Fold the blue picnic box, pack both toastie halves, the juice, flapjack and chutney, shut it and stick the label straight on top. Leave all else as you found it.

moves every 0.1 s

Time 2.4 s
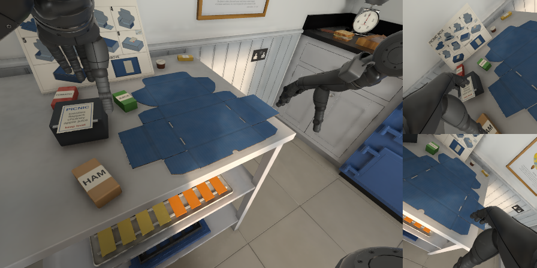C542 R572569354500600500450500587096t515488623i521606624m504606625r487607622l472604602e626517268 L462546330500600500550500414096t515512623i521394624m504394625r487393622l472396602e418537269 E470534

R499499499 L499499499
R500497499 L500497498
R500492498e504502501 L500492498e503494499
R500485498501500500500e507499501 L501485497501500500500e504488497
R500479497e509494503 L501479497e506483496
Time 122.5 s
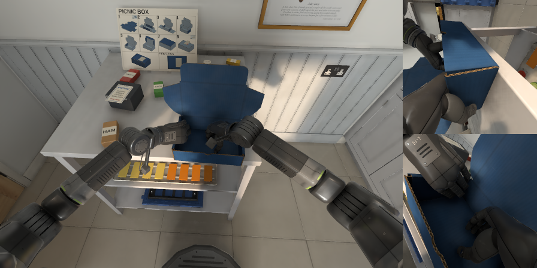C550 R515649362488599504455491589037t518517625i521569625m504569625r488569622l473572609e591608289 L481645373502562579400500502007t514463623i521442624m504441625r487441622l472441609e410614278 E503551

R504506527501499500500t494506499 L501502528
R504506528t495507499 L501502528i500503499m500501500
R504506528t495508499 L501502528501499500500
R504506528t495508499 L501502528l499500500
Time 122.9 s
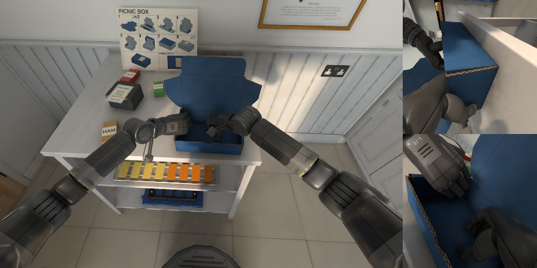C550 R515649374488599503454492588034t516520625i521569625m504569625r488569622l473572609e586604294 L481645384501562579400500501007t515464623i521443624m504441625r487442622l473441609e414612285 E503551

R504505522t495508499 L501502522t500494499
R504505513501499500500t496508499
L500502504m500501500
R502505501 Lt500494498
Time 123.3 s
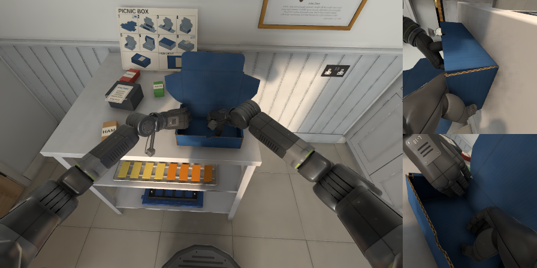C550 R516649379488599503453492588028t514525624i521569625m504569625r488569622l473572609e584603297 L482645389500562579400500500007t514464624i521443624m504441625r487442622l472441609e416610289 E503551

Rt497504499
R501503501 Lt500495499i500502500r500502499
R501491501t497503499 L500501500499500500500t500498500i500501500r500501500
R501478501 L500498499498500500500t500501500i500499500m500499500r500499500
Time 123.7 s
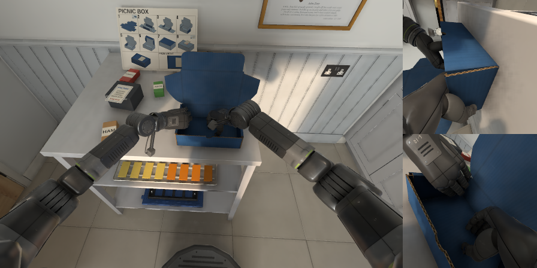C550 R516648379489599503453492588026t513528624i521569625m504569625r488569622l473572609e584602297 L482645389500562578400500500007t514464624i521443625m504442625r487442622l472441609e416610289 E503551

R501465501t501498500 L500492499494500500500t500501500i500498500m500498500r500498500l500498500
R501463499t503496501e508486508 L500484499489501500500t500502500i500498500m500497500r500498500l500497500
R501463498500500500500 L500473499483501500500t500502500i500497500m500497500r500497500l500497500
R501464497 L501465498477500500500t500506500i500494500m500495500r500493500l500493500
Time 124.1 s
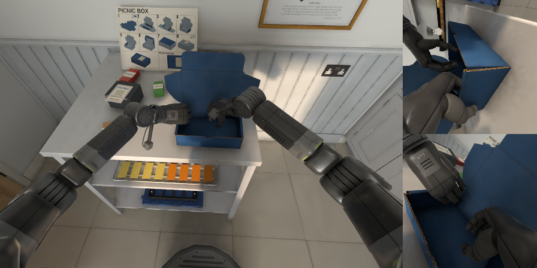C550 R516635379488599504453491588029t514525624i521569625m504569625r488569622l473572609e587598299 L481640388501573569400500501012t514466624i521440625m504439625r487440622l472438609e416606293 E503551

R506466495500501501500 L500460498474499500500t501506500m500495500r500493500l500493500
R515470491500501502500 L499460496475498499500
R529476484501503504500 L494469492480491496500i500498500
R541481476502504506500 L489480488485484493500
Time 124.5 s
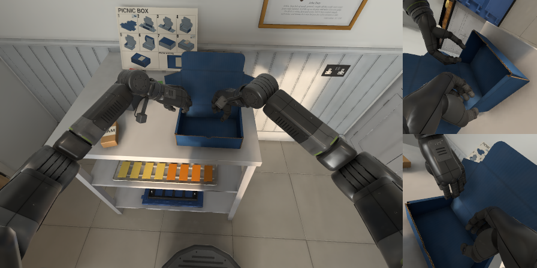C550 R521623376486599505455489589029t515525624i521569625m504569625r488569622l473572609e594595297 L481627386500591542400502496023t515472624i521435625m504434625r487433622l472431609e418596302 E503551

R548485471503505507500 L484486485489479491500
R546486472503504507500 L483487485490478490500
R530491482 L483487486490477490500
R512496493500501502500 L483489487490477490500
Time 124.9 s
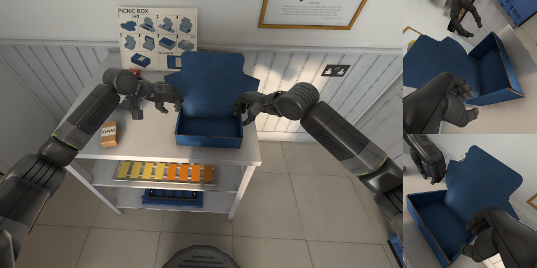C550 R537618367478597510462482591029t515525624i521569625m504569625r488569622l473572609e610595285 L475623381502595530405511470023t515472624i521434625m504434625r487433622l472431609e411597297 E503551

L482489487490477490500
L482489487490478490500
R499499499 L489492490494486493500
hold
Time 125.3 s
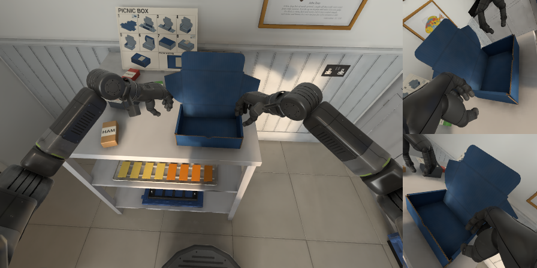C550 R538618367477597509462483591029t515525624i521569625m504569625r488569622l473572609e611595284 L469618375508598518422517440023t515472624i521434625m504434625r487433622l472431609e406599291 E503551

hold
hold
hold
hold
